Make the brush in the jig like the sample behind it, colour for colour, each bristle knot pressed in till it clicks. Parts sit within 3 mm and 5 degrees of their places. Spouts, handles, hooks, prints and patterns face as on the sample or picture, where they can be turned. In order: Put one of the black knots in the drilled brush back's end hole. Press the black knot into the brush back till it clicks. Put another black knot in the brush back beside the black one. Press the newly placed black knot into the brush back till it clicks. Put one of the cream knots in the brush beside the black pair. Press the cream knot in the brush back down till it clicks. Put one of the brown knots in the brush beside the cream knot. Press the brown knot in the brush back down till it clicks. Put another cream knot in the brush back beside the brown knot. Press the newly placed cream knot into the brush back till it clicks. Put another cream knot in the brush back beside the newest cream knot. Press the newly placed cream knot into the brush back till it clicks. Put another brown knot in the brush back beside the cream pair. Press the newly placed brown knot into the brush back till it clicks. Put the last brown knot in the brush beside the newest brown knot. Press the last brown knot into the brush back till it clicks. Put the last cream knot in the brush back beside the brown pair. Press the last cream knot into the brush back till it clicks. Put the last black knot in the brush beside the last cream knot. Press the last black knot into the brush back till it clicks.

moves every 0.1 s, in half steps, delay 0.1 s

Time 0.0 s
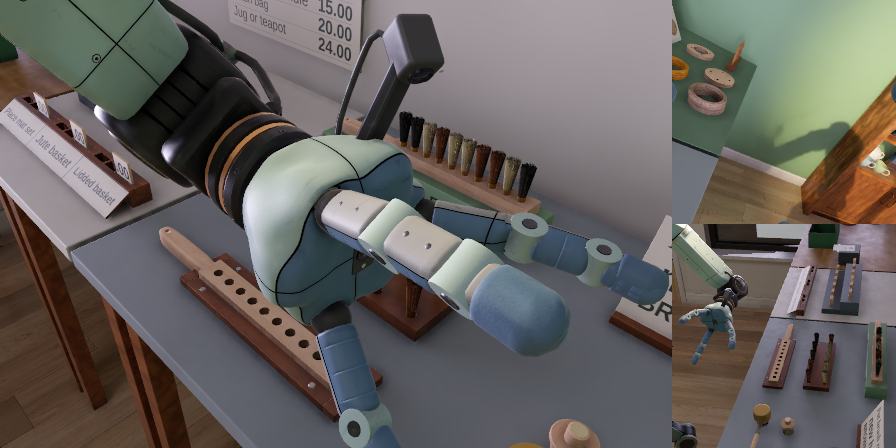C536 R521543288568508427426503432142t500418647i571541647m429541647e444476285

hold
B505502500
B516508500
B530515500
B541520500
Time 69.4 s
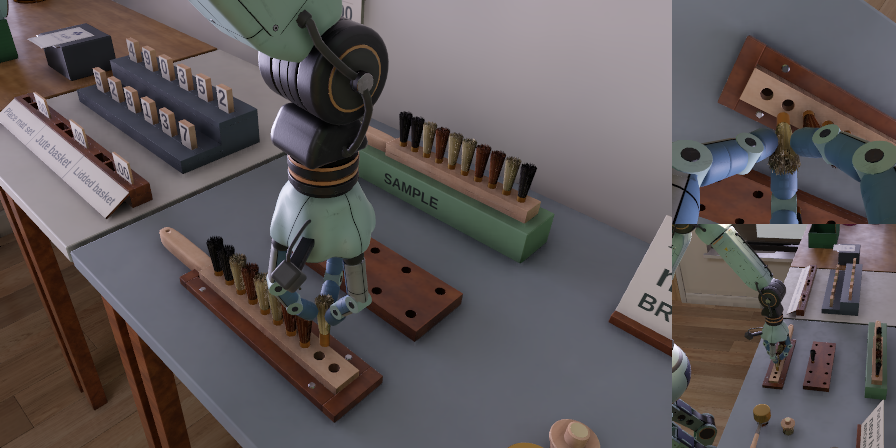C536 R500604357501600501430500571013t500487646i512507646m486508646e453480316

hold
R500500500
hold
hold
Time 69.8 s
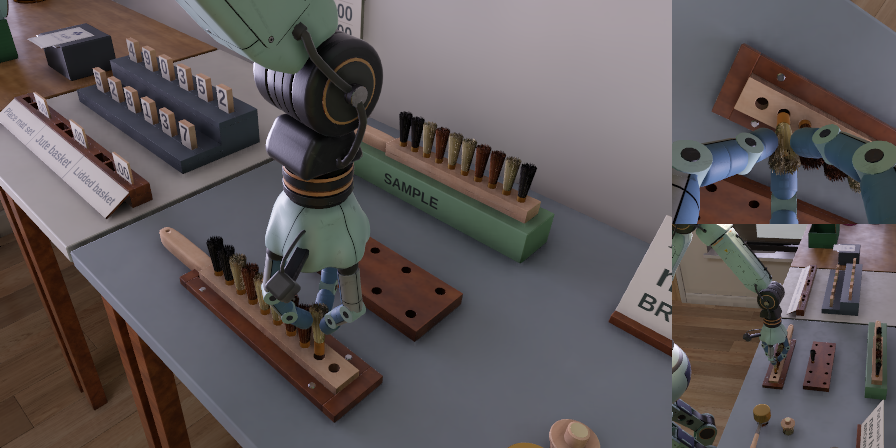C536 R499605357500600500430500571013t500487646i512507646m486508646e453481317

R499506502
R499512502
R500514500
R500512500
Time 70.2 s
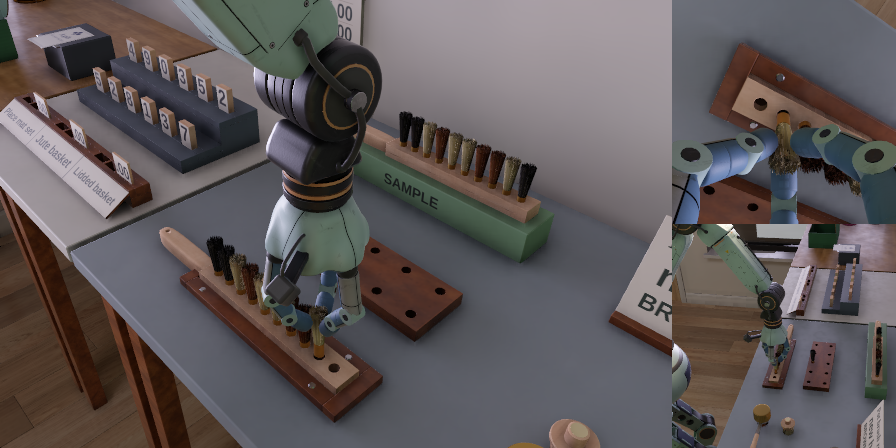C536 R499607357500600500430500571012t500487646i512507646m486508646e454481317

R500512500
R500512500
R500508500
hold
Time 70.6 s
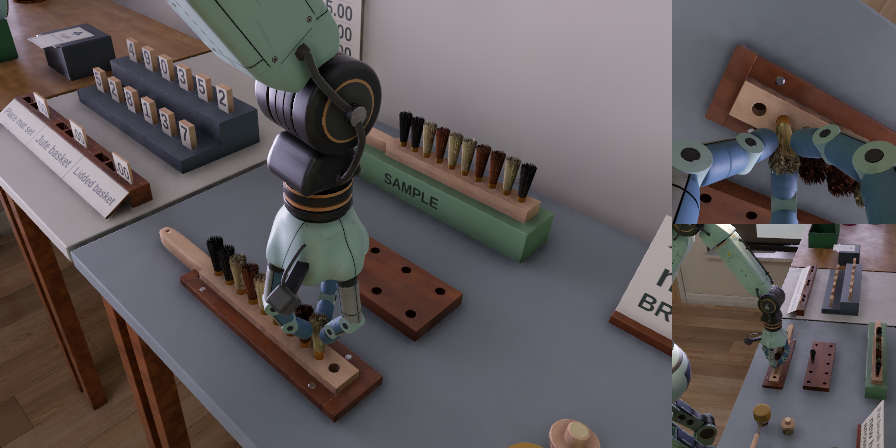C536 R499609357500600500430500571012t500487646i512507646m486508646e455482319

hold
Rt500504498i495497498m505497497
Rt500501499i498499499m502499499
Rt500499500i501501500m499501500
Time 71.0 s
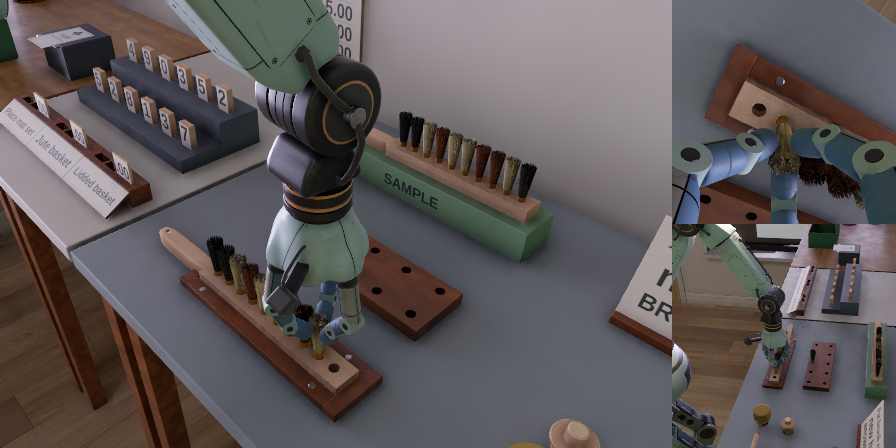C536 R499609357500600500430500571013t500487646i512507646m486508646e455482319

Rt500497500i503502500m497502500
Rt500497500
hold
R500498500t500498500i502501500m500500501
R500488500t500498500
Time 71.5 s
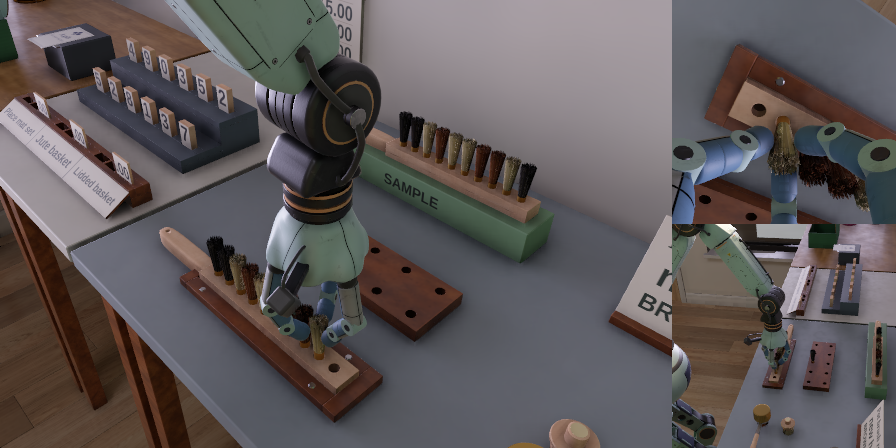C536 R499609357500600500430500571019t500483646i515509646m484510646e455482319

R500478500
R500478500i501501501
R499482502t500504501i497498501m505497500
R501488503t500504501
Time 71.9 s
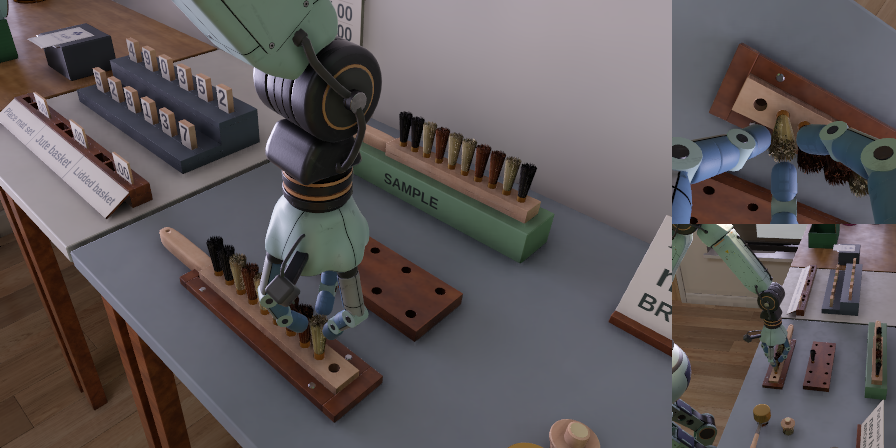C536 R499606357500600500430500571021t500481646i516509646m484509647e454481317

R501494503t500504501i495497500m505497500
R500500500t500502499i497498499m503498499
R500506500t500504498i495497497m505497497
R500512500t500502500i499499500m501500500
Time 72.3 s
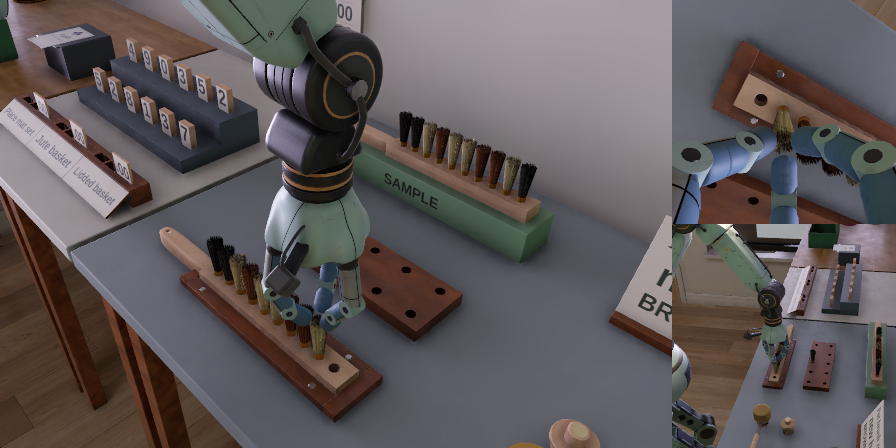C536 R499604357500600500430500571011t500486647i512507647m489506647e453480317

R500518500
R498524499t500501500i499499500m501499500
R498532499t500501499i498498499m502498499
R498534499
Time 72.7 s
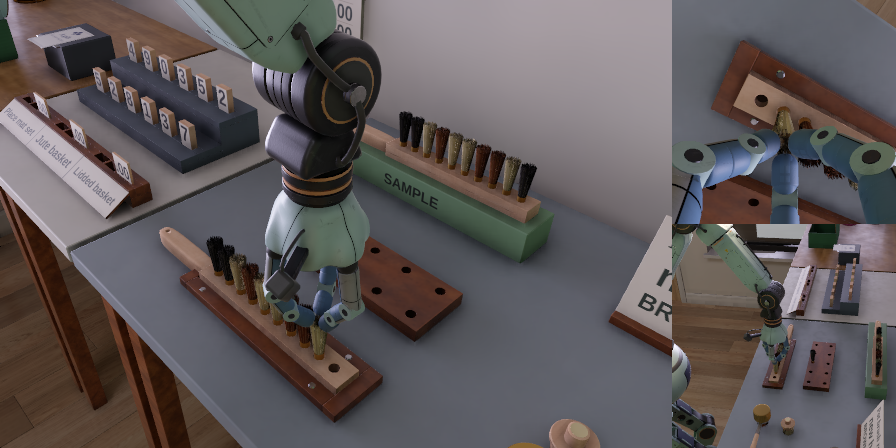C536 R499605357501600501430500571007t500488646i510506646m491506646e454481317

R498538499
hold
hold
R500520500t500502500i496498499m504497499
R500504500t500504499i494497498m506496498
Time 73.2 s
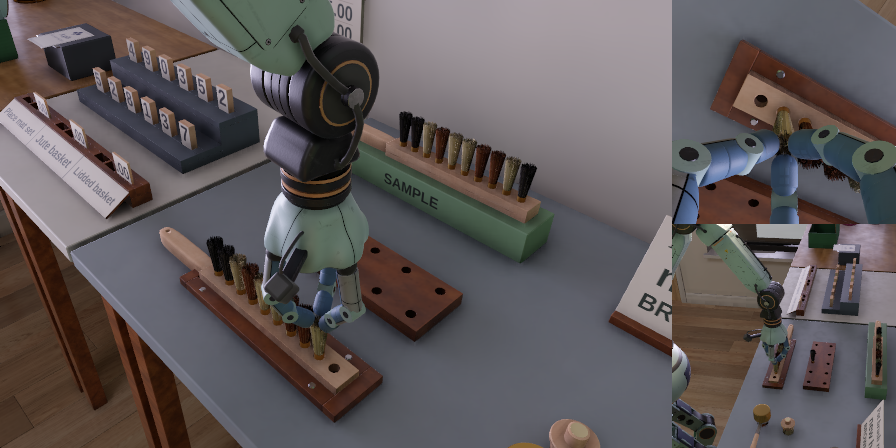C536 R499606357501600501430500571008t500488645i511506645m491506645e454481317

R500490500t500500499i498499499m501499499
R502480505t500492502i505504501m493504501
R506476533t500487502i511506501m488507501
R511482563t500488502i511507502m488507502
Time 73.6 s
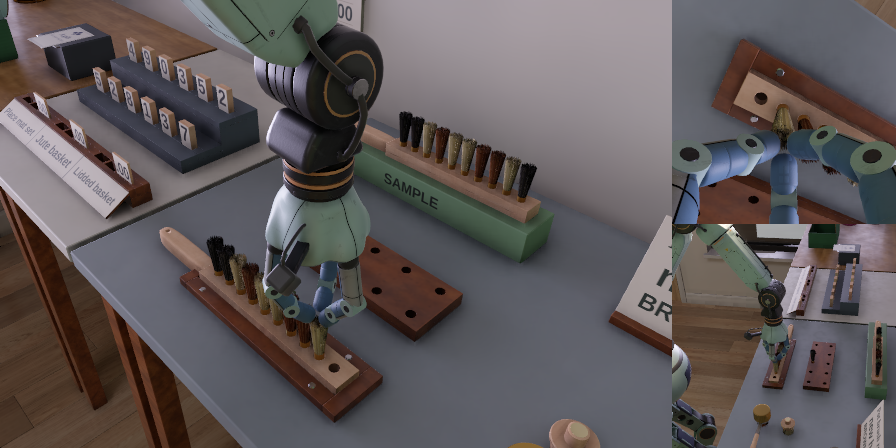C536 R499603358500600500430500571008t500487645i510506645m490505645e453480316

R518494589
R521504602
R520506603
R519506596i501500500
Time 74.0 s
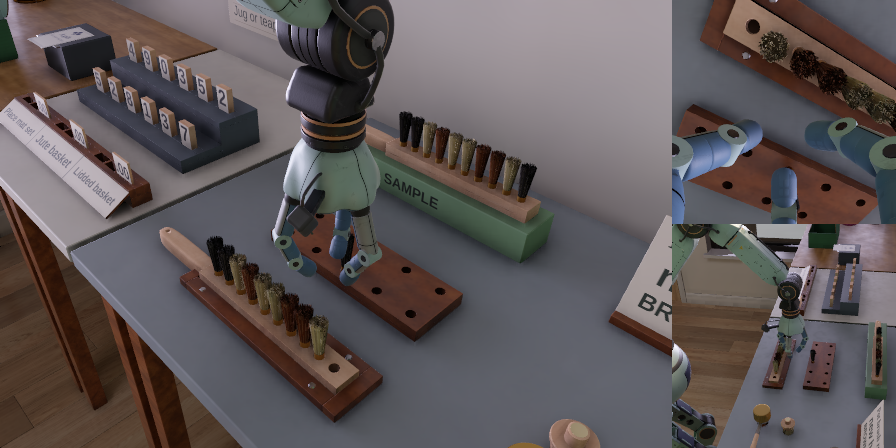C536 R503601376500600500430500571033t500475647i521513647m479512647e456486325

R515506573
R511504548
R506500522
hold
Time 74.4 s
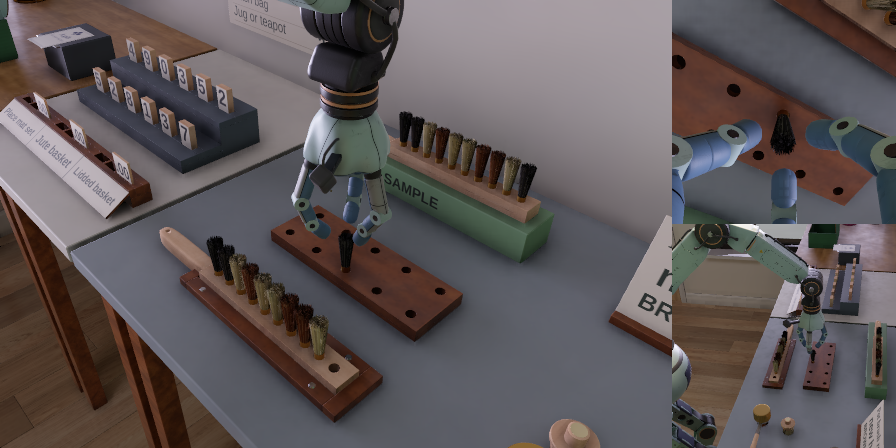C536 R506602392500600500430500571034t500475647i521513647m479512647e460495334

R500500500
hold
R500502500t500501500i499499500m501499500
R500514500t500505498i495497498m505497498
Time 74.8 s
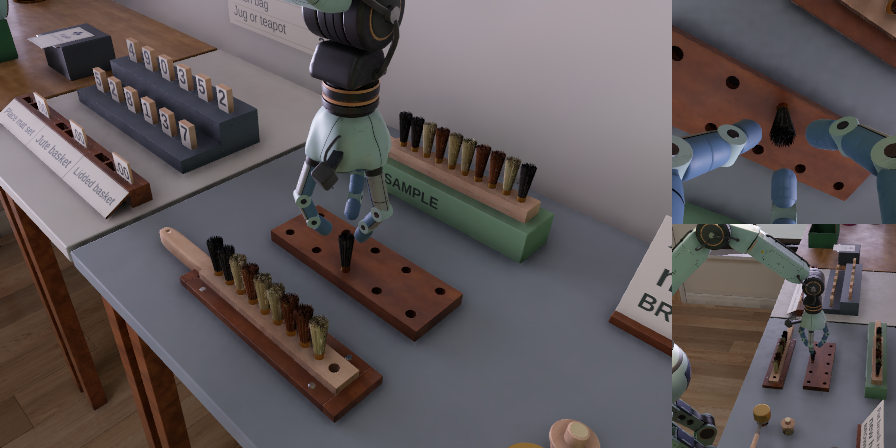C536 R506602393500600500430500571034t500475647i522513647m479512647e460495334

R499526502t500501500i499500500m501500500
R499530502t500504499i496498499m504498499
R500528500t500503501i498499501m502499501
R500520500t500504501i497498501m503498501
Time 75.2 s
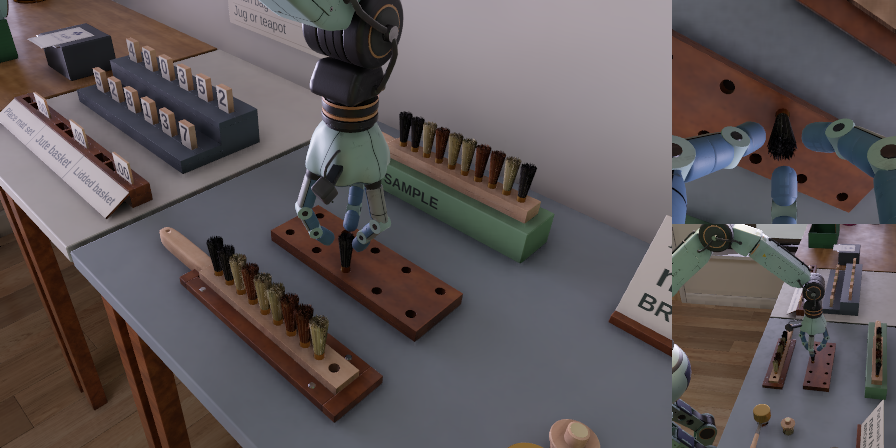C536 R506607393500600500430500571027t500478646i518511646m482511646e461497336

Rt500504501i497498501m503498501
R500502500t500505500i496497500m504497500
R500502500t500506500i495497500m505497500
Rt500506500i495497500m505497500
